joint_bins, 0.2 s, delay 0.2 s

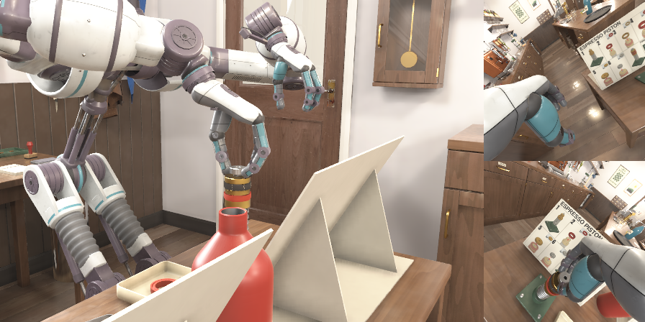R joints 147 65 -120 123 -113 53 -130, 679 -248 210, 0 -2 -100, 96 29 0, 22, tips 20 37 153, 34 80 156, 10 79 154. L joints 107 57 -59 138 63 -99 71, 585 169 299, 0 0 -100, -100 1 0, 60, tips 21 -18 154, 30 -98 155, 6 -98 154. Torso joints 385. Base. Camera 1177 -997 408, -53 82 -20, 84 55 1

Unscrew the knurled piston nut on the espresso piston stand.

128 128 128 128 128 127 127 15 128 127 129 128 128 128 128 128 128 128 128 128 128 128 128 128 128 128 128 128 128 128 128 128 128 128 128 128 128 128
